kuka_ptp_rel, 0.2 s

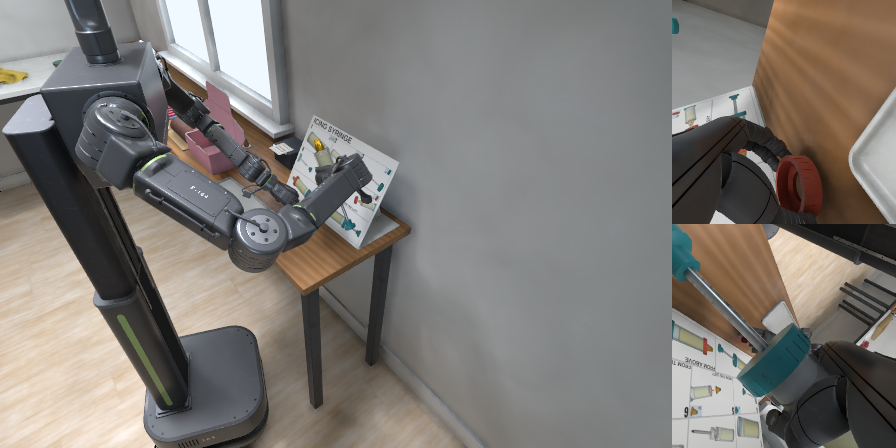R joints 54 38 -61 87 -67 65 9, 529 -40 1129, 46 82 -34, -84 28 -47, 0, tips 13 31 101, 17 47 103, 4 34 98, -11 42 101, -23 54 91. L joints 18 46 -67 102 -7 -34 15, 437 162 886, 45 27 -85, -50 86 1, 47, tips 13 -8 104, 20 -68 105, 5 -68 105, -9 -34 48, -18 -33 44. Torso joints 930. Base. Camera 283 -918 1725, 21 74 -64, 96 -27 0

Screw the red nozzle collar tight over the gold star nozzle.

L: PTP_REL {A1 2.74, A2 2.33, A3 -0.50, A4 5.63, A5 5.92, A6 -5.07, A7 -1.70}
L: GRIP(31.9)
L: SET_ring({ring_x 0.4, ring_y -0.9, ring_z -0.6})
